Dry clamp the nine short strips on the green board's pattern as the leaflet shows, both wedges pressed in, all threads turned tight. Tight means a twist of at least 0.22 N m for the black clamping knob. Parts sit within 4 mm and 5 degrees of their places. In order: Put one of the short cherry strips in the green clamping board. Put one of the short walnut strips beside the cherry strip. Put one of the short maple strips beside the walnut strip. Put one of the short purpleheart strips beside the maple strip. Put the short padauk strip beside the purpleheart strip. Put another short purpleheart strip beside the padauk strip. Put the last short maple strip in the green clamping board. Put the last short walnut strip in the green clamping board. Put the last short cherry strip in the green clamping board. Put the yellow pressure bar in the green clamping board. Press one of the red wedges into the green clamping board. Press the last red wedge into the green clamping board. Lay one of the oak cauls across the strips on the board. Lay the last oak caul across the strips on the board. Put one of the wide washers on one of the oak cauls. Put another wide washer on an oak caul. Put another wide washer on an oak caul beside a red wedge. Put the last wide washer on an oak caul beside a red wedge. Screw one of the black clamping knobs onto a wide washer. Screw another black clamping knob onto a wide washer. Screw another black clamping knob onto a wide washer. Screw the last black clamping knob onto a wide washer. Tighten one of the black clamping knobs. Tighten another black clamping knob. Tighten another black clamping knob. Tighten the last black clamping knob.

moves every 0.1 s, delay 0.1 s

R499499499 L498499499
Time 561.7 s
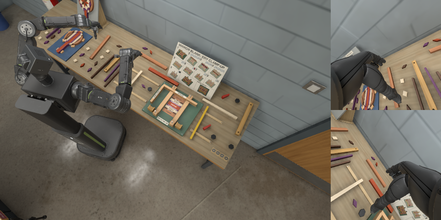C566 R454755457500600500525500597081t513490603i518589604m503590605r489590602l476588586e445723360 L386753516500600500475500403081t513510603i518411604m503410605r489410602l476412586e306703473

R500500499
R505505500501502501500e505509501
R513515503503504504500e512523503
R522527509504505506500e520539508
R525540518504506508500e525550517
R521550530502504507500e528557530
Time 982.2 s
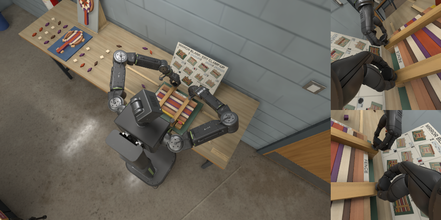C566 R555812421501600499475502597027t512519604i520559605m505560605r492535548l482535543e592738337 L524812443499600501407498537028t514481605i520440606m505442605r492466548l482466543e433743448

R499497500501560500500t504520494i498488497m500489496r500501499 L499498498499560499500t500486497i499511498m500507498e537527500
R499497500502562499500 L499498498499561499500t499485496
R499497500501537499500t501509498i499494499m500495499 L499497498499536499500t500493499i500505499m500504499
R499497500501497499500t499500500i500501500m500501500r500499500 L499497498500496499500t501500500i500499500m500500499r500500501
R499497499500463499500t499500500i500502500m500502500e508498480 L498498498501462500500t501501500m500499500e474483502
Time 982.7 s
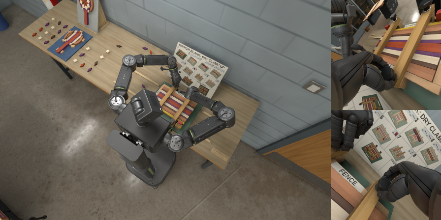C566 R555812421499600500546501589027t512518604i520559605m505559605r492536547l482535543e590740346 L524812443500600499456501590028t513481605i520440606m505441606r492465547l482465543e445755448

R499498498500445500500t499500500i500503500m500503500 L498498498501445500500t501501500i499498500m500498500
R500498498500442500500t499499500i500503500m500502500 L498498499500442500500t501502500i500497500m500498500e470467499
R501499499501446501500t499498500i500503500m500503500 L499498499500445499500t501503500i500496500m500497500
R501498501501450501500t500497500i500503500m500503500e505513494 L500499499500449499500t500504500m500496500r500501502l500500502e496450491
R501498502502454501500e507534497 L499499499500454499500t499502500r500501504l500501502
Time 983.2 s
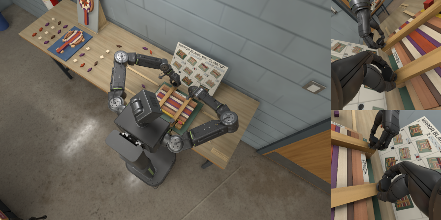C566 R554811421501600498466502594036t511516605i520564605m504564606r492535547l482535543e592738338 L524811443499600501404499526037t514486605i520435606m505436606r492466549l482465543e434740448

R500498501501457501500t501498500m501501500r500500503l500499503 L499499498500458499500r500501503l500502505e513456488
R500499499501458502500r500499503 L499499497499459499500l500501502e503489497
R500499499500453501500t501499500r500499506l501498503 L499499497500453499500r500500502l500500501e497519506
R498500500500446501500t501503500i500497500m500496500r500499506l501499505 L499498500500446499500t499496500i500505500m500504500r500500504l501500503
R498500500500441501500t501505500i500495500m500494500 L500497502501440498500t499494500i500507500m500506500
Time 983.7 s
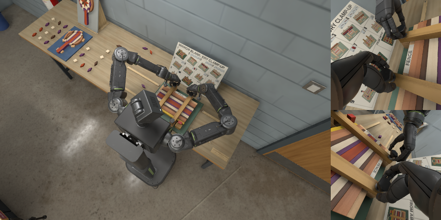C566 R555811421501600499414501550037t512514604i520564605m505565606r492534553l482533547e593752342 L524812442498600499408498460037t513486605i520436606m505435606r492467553l482467547e436735447

R498499499500446501500i500495500m500494500e481515540 L501498502502445498500t500495500i500507500m500506500
R499499499501479501500t501500500i500495500m500495500 L501498500502479499500t500495499i500502499m500505499
R499499499500518500500t500511498i499495499m500495498r500500499l500500499e506493490 L500499499501518500500t502487497i499507498m500505498r500499499
R499499498500547499500t501523493i499490497m500490495r500500498l500500498 L499499498500547500500t504475493i499511497m500509497r500500498l500500498
R499498498500557499500t503531489i498487496m499487494r500500497e514477467 L498499498500557500500t504469489i498515496m500511495r500500497e480489497
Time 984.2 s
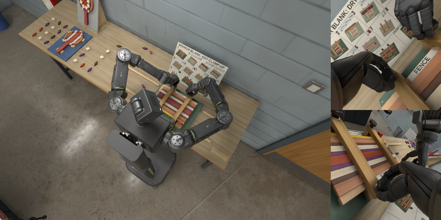C566 R555812422500600499406501535028t512518604i520559605m505559605r492533554l482533549e591754345 L524812443499600500417499445028t512481604i520441605m505441605r492466555l482467549e437737447

R499498498501556500500t504531489i498487496m499487495l501500498 L499498499500555499500t503472490l500500498
R499497499501551500500t505531488i498485496m499485495r500500498l501500498 L500497500500550499500t503474491i498516495m500513495r500500498l500500498e494501500
R499497498501548501500t504529489i499486496m500486495r500500498e499468491 L501496500500547498500t503478493i499516496m500512496r500500498
R498497498501548500500t503527491m500487496r500500498l500500498e498477496 L501496500500548498500t503479493i499514496m500511496r500500498l500500498
R498497498500550500500t502523493i499488497m500489496r500500498 L500496499499551499500t501482495i499511497m500508498r500500498
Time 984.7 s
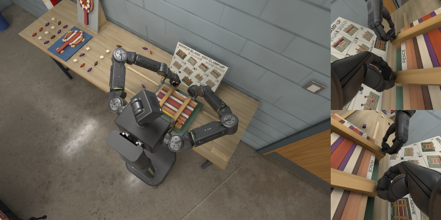C566 R555812421501600499452501588026t513520604i520559605m505558605r492533551l483533546e594744337 L524812443498600500401498511026t513480604i520441606m505442605r492467551l482467546e433737447

R498497499501554500500t503519495i498490498m500491497r500500498l500500498 L499496498499555499500t500486497i499509498m500506499r500500498l500499498
R499497499501558500500t504515496i499492498m500492497r500501498 L499497498499558499500t498488497i499509498m500505498r500500498
R499497499502561500500t503513497i499493499m500493498l500501499e490505527 L499497498499561499500t498490498i499508499m500504499r500499498l500499498e540525500
R499497500501557500500t502510498i499495499m500495498 L499497497499558499500t499493499i499506499m500503499e547514496
R498497500501525499500t500504500i499498500m500498500 L499497497499525500500t500497500i499502500m500502500r500500501l500500501
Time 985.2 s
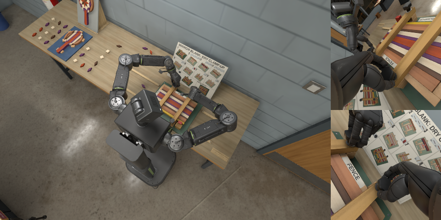C566 R555812421499600499539501592028t512519604i520560605m505559605r492534548l482534544e591742343 L524812443500600500448500586028t513481605i521440606m506441606r492466548l482466543e443754449

R498498499500486499500t500501500i500501500m500501500r500499501l500499501 L499497498500486500500t501500500i500500499m500501500
R498498499500455499500t500501500 L498497498501455501500t501500500i500499500m500499500e468483502
R499498498500443500500t500500499i500502500m500502500 L498498498500443500500t501501500i500498500m500498500
R500498498500442500500t500499500i500502500m500502500e504490484 L498498498500442499500t501501500i500498500m500498500e472466498
R501498499501445501500t500494500i500505500m500504500 L499499499499445499500t500504499i500495499m500495499
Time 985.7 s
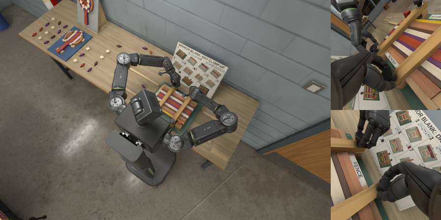C566 R554811421500600498499502600032t512517604i520562606m505562606r492533549l482533545e592742339 L524811443499600501418499558032t514483605i521438606m506439606r492466550l482466545e437750449

R501498501502450501500t500495500i500505500m500504499r500500503l500500501e503513497 L499499499500450499500t499505499m500496499r500500503l500501502e502446490
R501498501502455501500t500497500i500503500m500503499 L498499498500455499500t499503500i499498500l500501503e513447487
R500499500501458501500i500499500m500500499l500500503 L498499497500459500500t499500500r500501503l500500503e510467491
R500500499500456501500t501501500i500499500m500499500r500500502 L499499496499458500500r500500502l500500502e502501500
R499500500500450501500l500500503 L499499498499450499500r500500503l501501502e500523506
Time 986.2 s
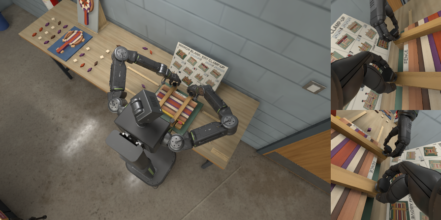C566 R555811421501600499434501575041t512513605i520566606m505566605r492533552l482533547e594746337 L524811443499600500400499490040t513487604i520434606m506435605r492467553l482466548e436730445

R498500500500444501500t500506500i500495500m500496501r499501503l500500503 L500499502501443499500t500495500i500506500m500505500l501501502
R498499500500440501500t500505500i500494500m500495500 L500498502502439498500
R498499499500448501500t500505500i500494500m500495500e480511540 L501497500502447499500t500495500i500506500m500505500
R499499499500467501500t500500499i500498500 L501498499501466499500t500496500i500502499m500505500
R499499498500485500500t500511498i499494499m500495499r500500499l501500499 Lt501490499i499506499m499504499r499499499
